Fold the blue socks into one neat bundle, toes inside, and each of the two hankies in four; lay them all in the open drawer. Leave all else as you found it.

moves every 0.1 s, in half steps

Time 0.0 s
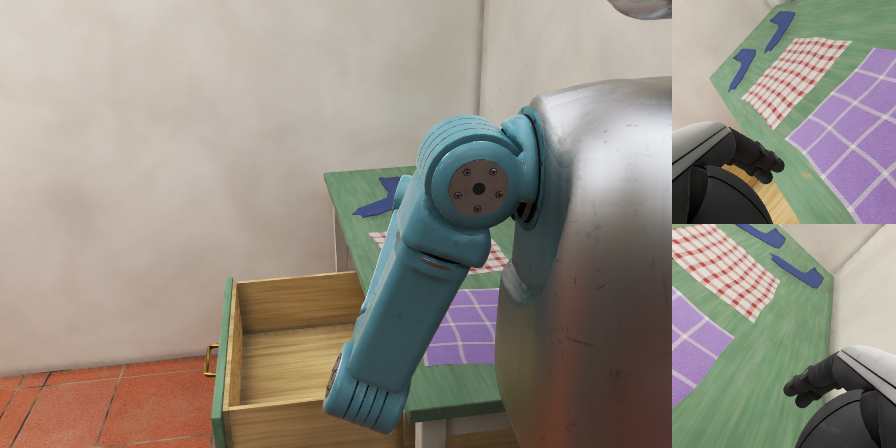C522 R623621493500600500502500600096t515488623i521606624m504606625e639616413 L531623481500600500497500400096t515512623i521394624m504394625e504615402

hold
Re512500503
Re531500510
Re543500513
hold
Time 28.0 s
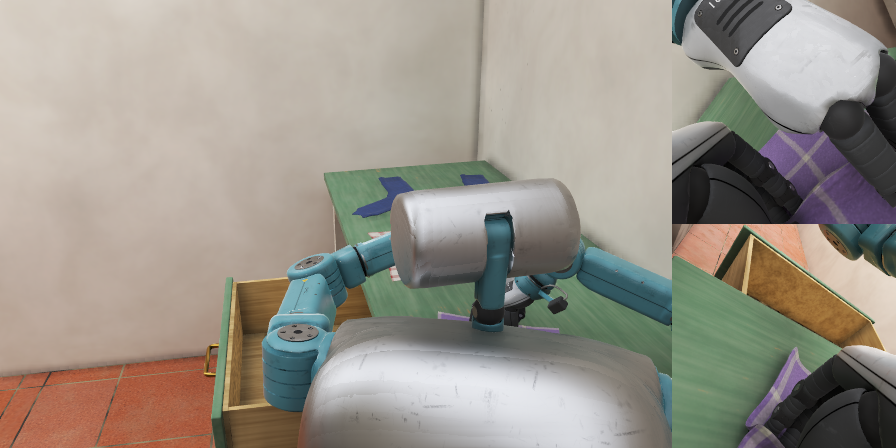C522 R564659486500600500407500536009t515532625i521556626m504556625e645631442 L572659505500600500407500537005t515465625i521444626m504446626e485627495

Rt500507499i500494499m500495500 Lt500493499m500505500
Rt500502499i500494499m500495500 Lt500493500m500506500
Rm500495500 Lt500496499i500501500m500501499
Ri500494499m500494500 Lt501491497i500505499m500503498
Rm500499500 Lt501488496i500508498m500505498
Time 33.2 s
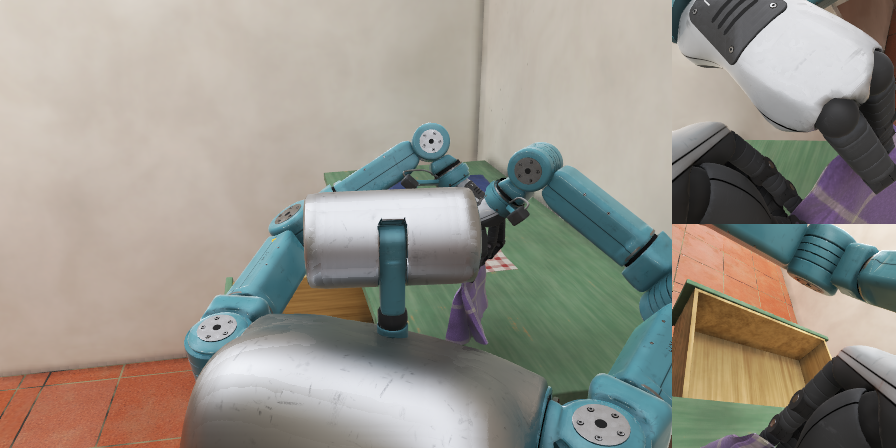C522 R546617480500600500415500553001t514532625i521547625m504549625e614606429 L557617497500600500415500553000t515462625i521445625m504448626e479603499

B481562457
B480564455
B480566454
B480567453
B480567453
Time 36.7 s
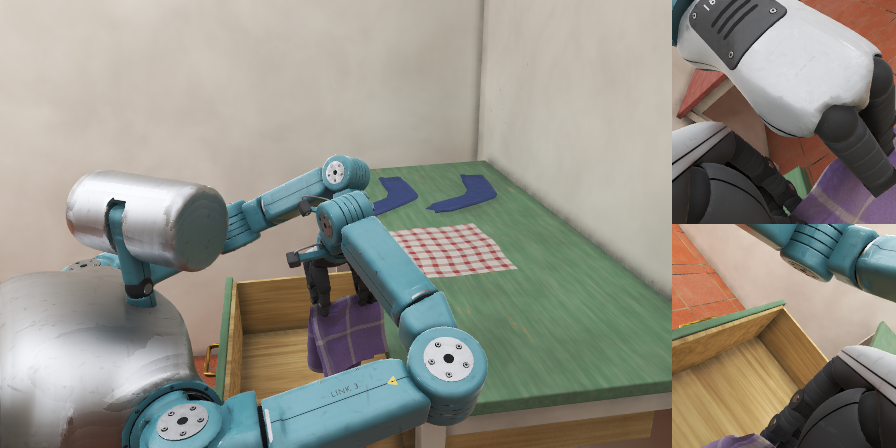C522 R486632481500600499469501595001t514532625i521547625m504549625e527611401 L505633487500600501469500595000t515462625i521445625m504448626e442613534

R455598509500530500500 L461598489500530500500e479562522
R461596507502526500500 L467598490500526502500e482556516
R469594506502520502500 L477594493500520502500e485554510
R482594502500512502500 L484592496500512500500e485554506
R490592499500506500500 L493592495500508500500e486550502
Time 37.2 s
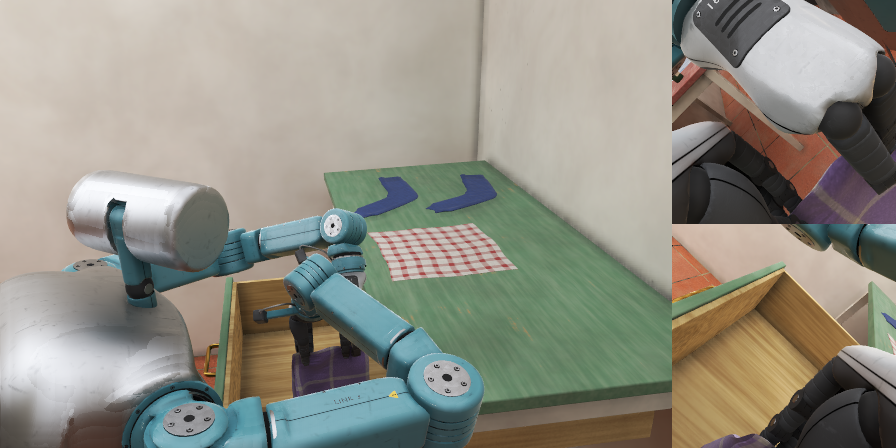C522 R478658483500600499487501599001t514532625i521547625m504549625e527622403 L498658485500600500487500599000t515462625i521445625m504448626e437629538

R494592499 L496592498
R498592502500502500500 L500590502
R498584514e492544503 L498582516
R497572528 L497572528
R495562542 L495562542
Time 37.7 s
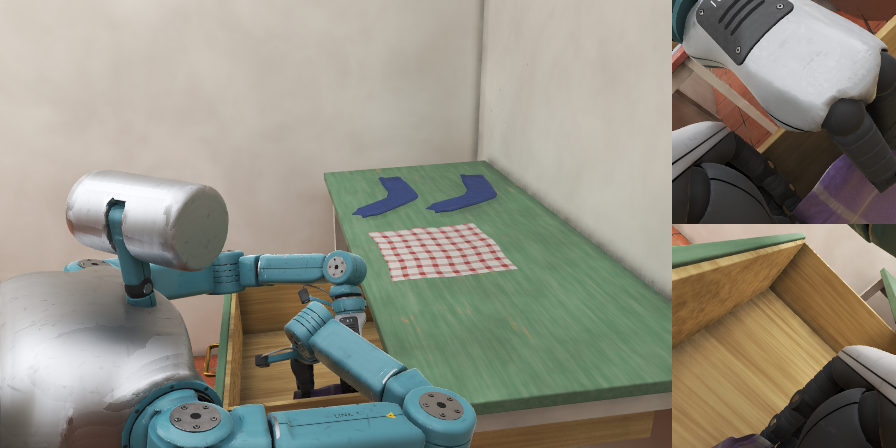C522 R477680486499600499488501599001t514532625i521547625m504549626e525635404 L497680489500600500489500599000t515462625i521445625m504448626e433640538

R494556550 L494556550
R494552552 L494552552
R496550552 L494552552
R494552552 L494552554
R494552552 L494552552
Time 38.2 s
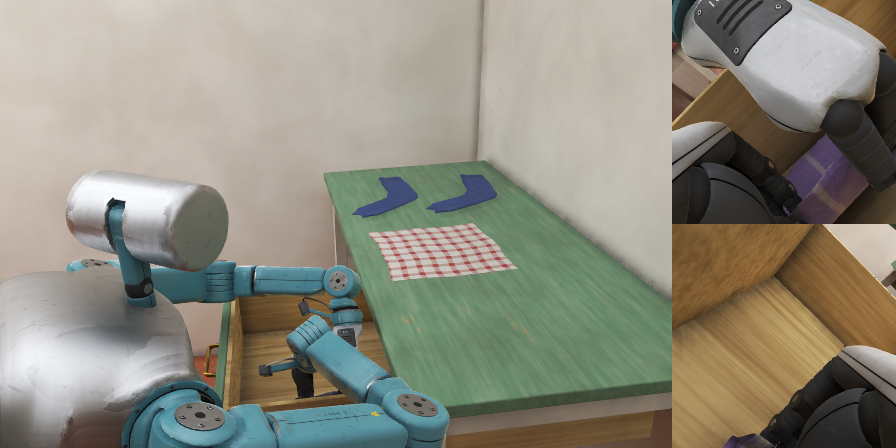C522 R475694500499600499488501599001t514532625i521547625m504549626e518643414 L495694503500600500488500599000t515462625i521445625m504448626e428646539

R494550550 L494550550e487510505
R494546546 L494546546e492506503
R496534534 L498532536
R498518520t502513497 L498520520i500505498
R499508510t502506498i500503501m500503500 L499508508t500497498i500499499m500497499
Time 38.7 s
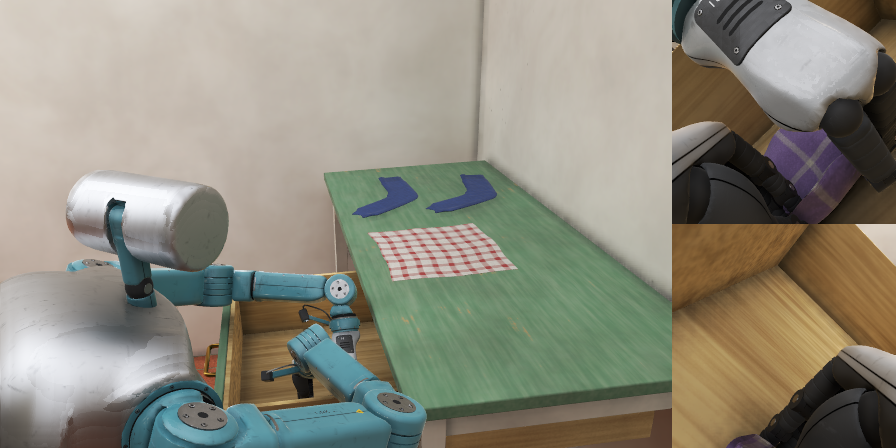C522 R474703509500600499488501599001t514532625i521547625m504549626e511648421 L494703512500600500488500599000t515462625i521445625m504448626e426648540

Rt501494500i500518503m500518501 L500504504t500511500i500487501m500485500
R500502502t501485499i500526501m500522500 Lt500521500i500479501m500481500
R502500502t501483500i500527499m500523500 L500500502t500522500i500480500m500479500
R500500502i500511497m500514499
R500498502t500495500i500508499 L500500502
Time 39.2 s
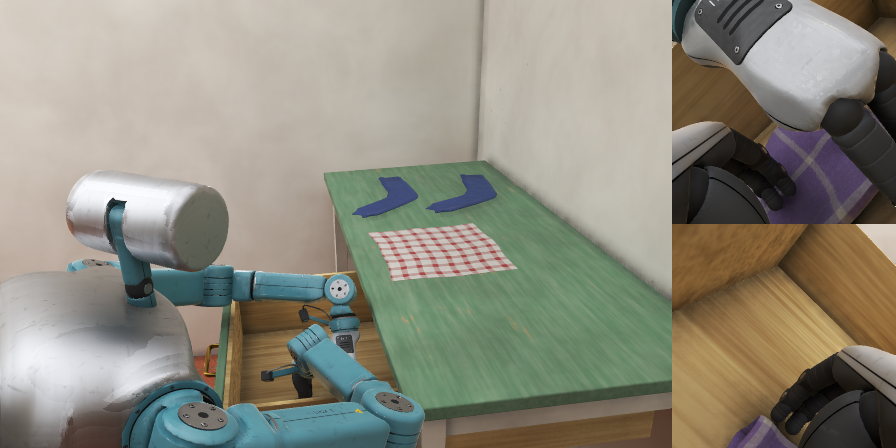C522 R474703510500600500488500599042t515517625i521573625m504576625e511648422 L494703513500600501488499599044t515483624i521423625m504424625e425648540

R500500502 L500500502m500497500
R500500504 L500500504
L500498502
R500496502 L500496502
R500486502 L500486502
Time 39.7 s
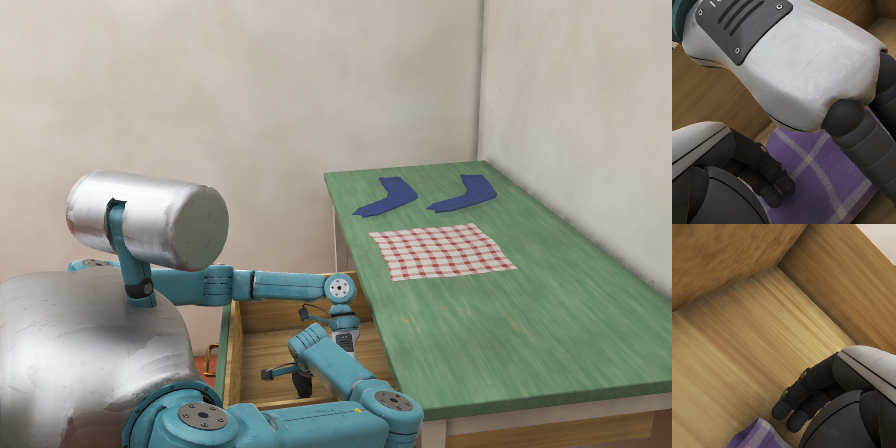C522 R474703511500600500488500599045t515516625i521577626m504577625e511648422 L494703513500600501488499599047t515484624i521422625m504423625e425648540

R500474502e505480505 L500474502
R500462504 L500462504
R500458504 L499456506
R499454506 L499456506
R499454506 L499454506
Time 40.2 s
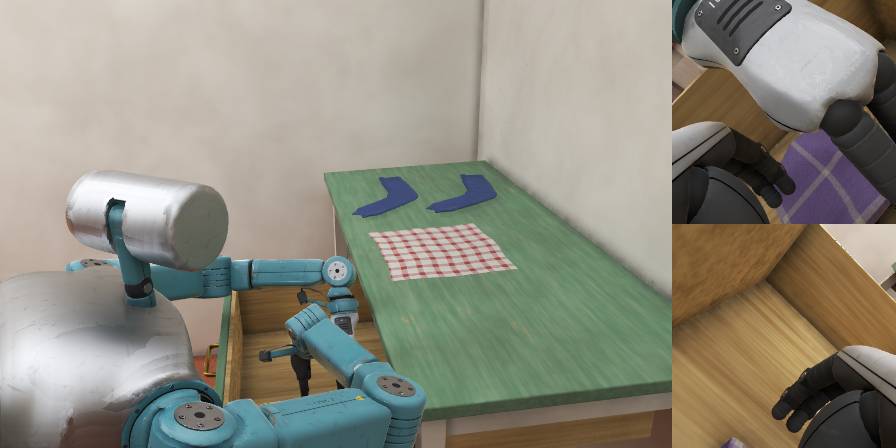C522 R474694512500600500488500599045t515516625i521577626m504577625e512643424 L494693514500600501488499599047t515484624i521422625m504423626e425644542

R499448508 L499448508
R499442510 L499442510
R499422512 L499422512
R498404514e502440520 L498404514e505452513
R498394518e497428522 L498394516e507444511
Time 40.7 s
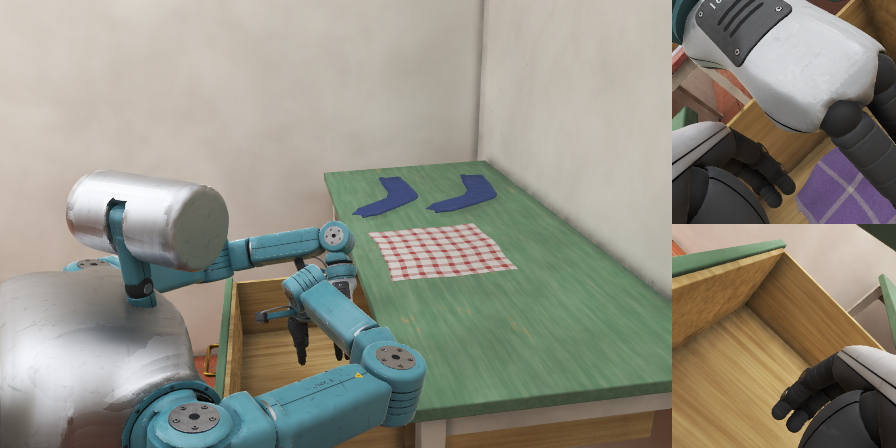C522 R473672515500600500488500599045t515516625i521577626m504577625e512632427 L494672517500600501488499599047t515484624i521422625m504423626e425636544

R498392518e496410520 L498394518e509444507
R498392516e492392515 L498394518
R498396516e484388512 L498398516
R498416514e481410508 L499414512
R499438510e484434502 L499438510
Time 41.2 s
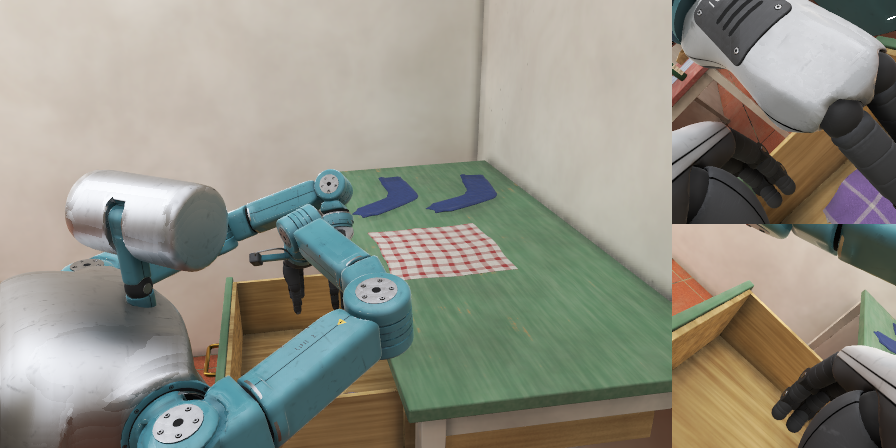C522 R473646519500600499488500599045t515516625i521577626m504577625e510607431 L493646521500600500488500599047t515484624i521422625m504423626e428622545

R499468506 L499468506
hold
hold
hold
R512494481500502500500 L502496516500496500500
R523488458500504500500 L504490535500490500500
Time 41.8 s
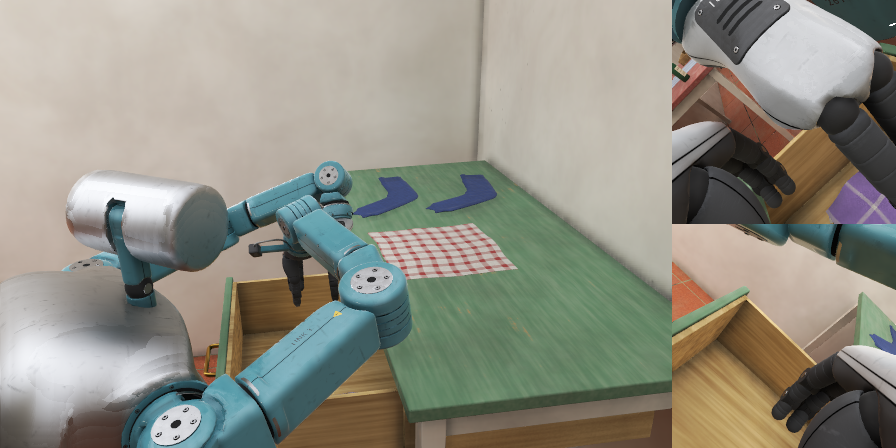C522 R473644519500600500488500599045t515516625i521577626m504577625e509602430 L493644522500600500488500599047t515484624i521422625m504423626e428619545

R536482434500506500500 L506482553500484500500
R544478419500508500500e550482423 L506476567500478500500
R551476411500510500500e547480415 L507476573500474500500
R551476411498512500500 L508476571500470500500
R546480421498514500500 L507480559502466500500
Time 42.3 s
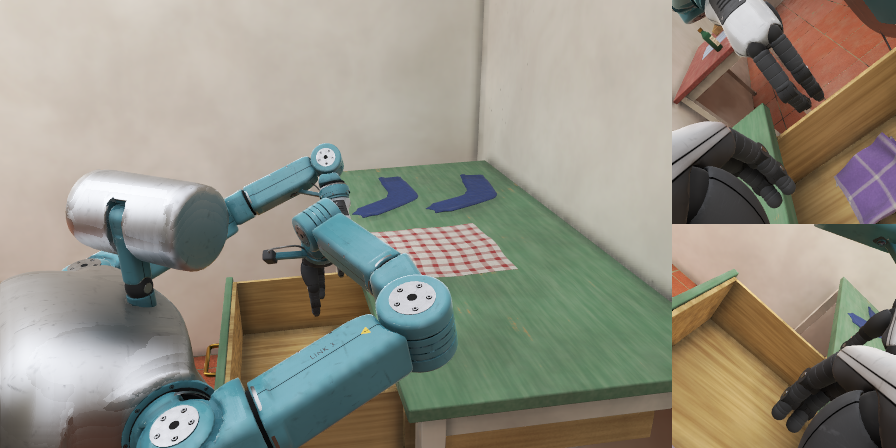C522 R485638498500600500496500600045t515516625i521577626m504577625e521599410 L495638540500600500467500594047t515484624i521422625m504423626e428614544

R542484435498514500500 L508486549502464500500
R536488450498514500500 L507490539502462500500
R533490458498514500500 L506490531500462500500
R531492463500516500500 L507490525500462500500
R528494467500516500500e505488462 L508492521500462500500
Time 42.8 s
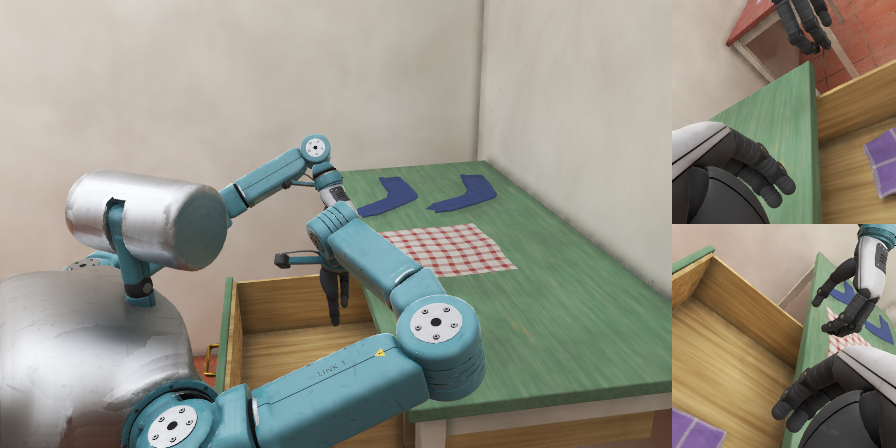C522 R495634484500600500510500599045t515516625i521577626m504577625e526598395 L497634550499600500437500578047t515484624i521422625m504423626e424612547

R525494473500516500500 L508494519500462498500
R523496475498514500500 L506496517500462498500
R525498477498514500500 L506496515500462500500
R525498479500516500500 L507498513500462500500e474496511
R522496481500516500500 L507498511500462500500
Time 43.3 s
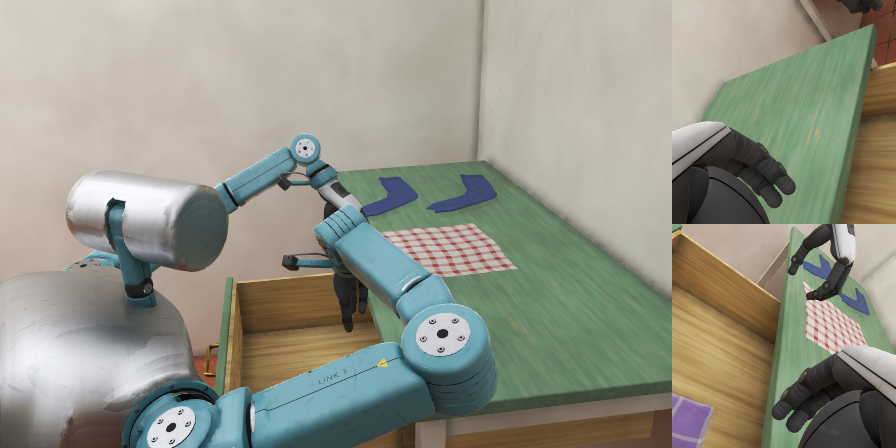C522 R501633477500600500524500597045t515516625i521577626m504577625e526596388 L499633554500600500414500551047t515484624i521422625m504423626e418613550

R521496480500514500500 L507496509500462500500
R522498481500514500500 L507498511500462500500
R522498483500516500500 L507498511500462500500
R520498482500516500500 L507498511500462500500
R520498482498514500500 L507498509500462498500
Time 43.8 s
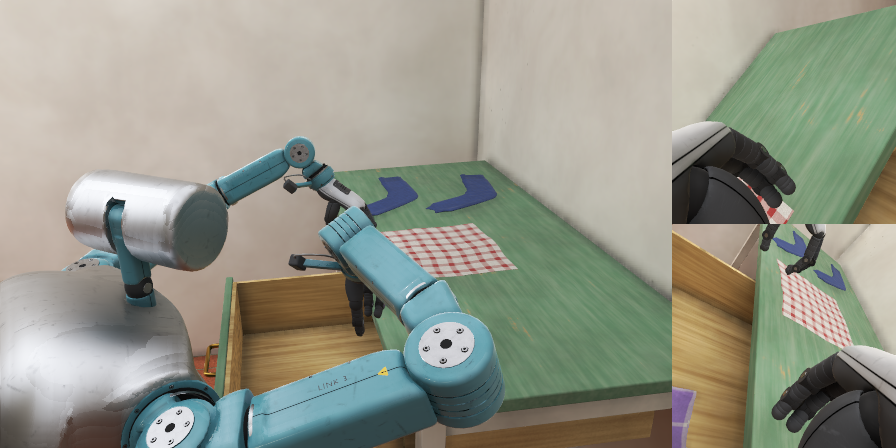C522 R507633472500600500537500593045t515516625i521577626m504577625e527596383 L500633557499600500402499518047t515484624i521422625m504423626e414612551

R522498481498514500500 L507498509500462498500
R522498483500516500500 L505498509500464500500
R522498483500516500500 L507498509500464500500
R520498482500514500500 L507498509500464500500e498486500
R516498486500510500500 L505496509500470500500
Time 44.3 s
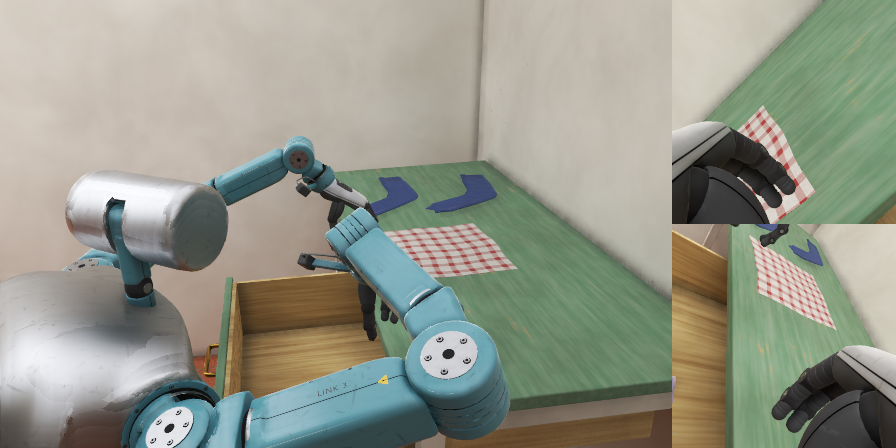C522 R512632468499600500549501587045t515516625i521577626m504577625e527596378 L502632559500600500401500487047t515484624i521422625m504423626e412610552

R511498489500508500500 L503498506500478500500
hold
R502500498
hold
hold
hold
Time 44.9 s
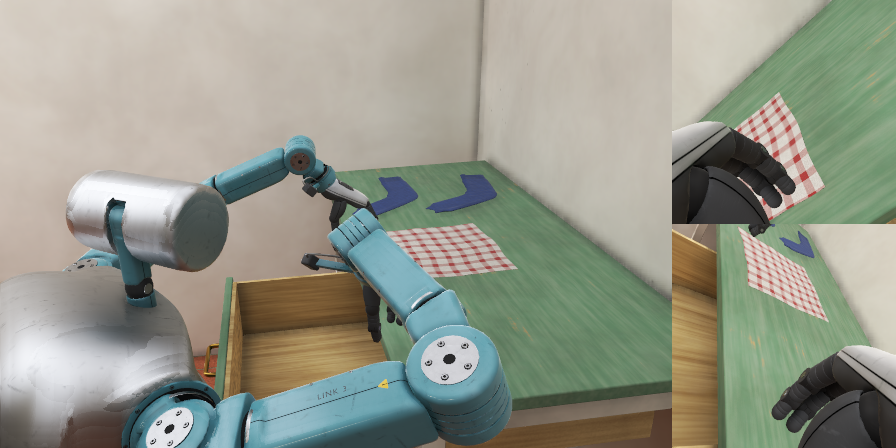C522 R514632466499600500553500585045t515516625i521577626m504577625e527596377 L503632560500600500403500475047t515484624i521422625m504423626e412610552

B500507499
B500518497
B500532496
R498500504 B499543494
B499552493
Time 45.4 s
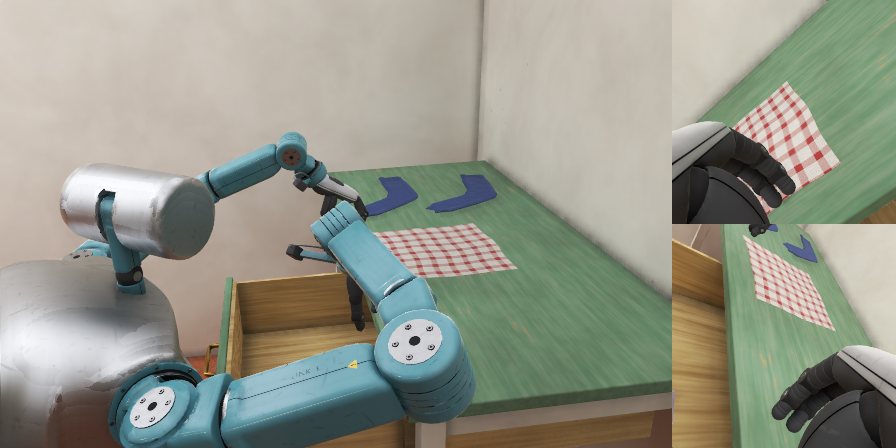C522 R508632475499600500554500584045t515516625i521577626m504577625e519596385 L498632569500600500403500476047t515484624i521422625m504423626e407610562

B499558492
B500561492
B500561492
B500557492
B499551492
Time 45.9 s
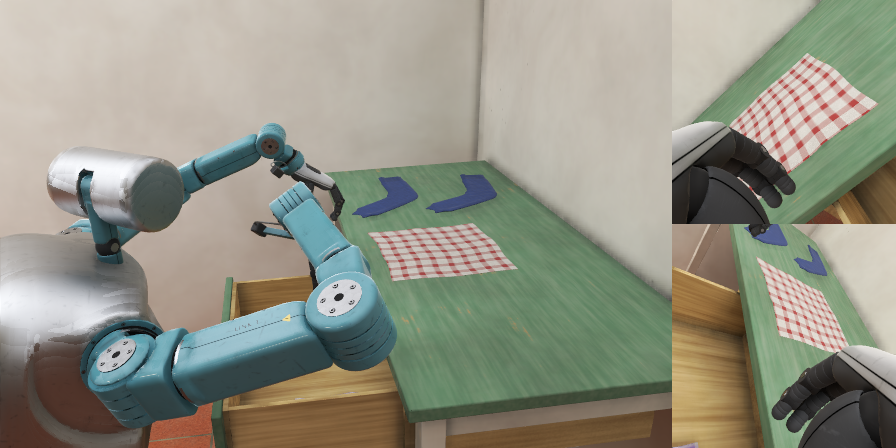C522 R490632501500600500557500582045t515516625i521577626m504577625e500596409 L483632596500600499402500479047t515484624i521422625m504423626e394610589

B499543494
B500533495
B500521497
B500508499
B501505499
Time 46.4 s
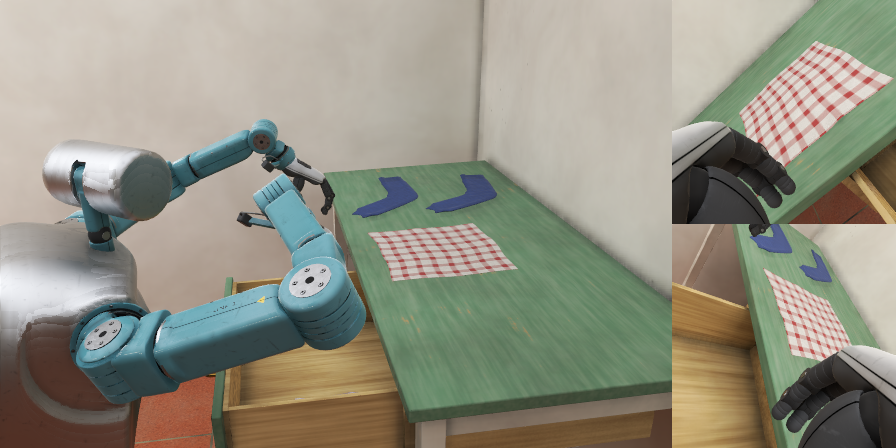C522 R484632510500600500558500582045t515516625i521577626m504577625e491596421 L478632605500600499402500480047t515484624i521422625m504423626e387610602

B504511496
B507521494
B509531492
B511539489
B514546486
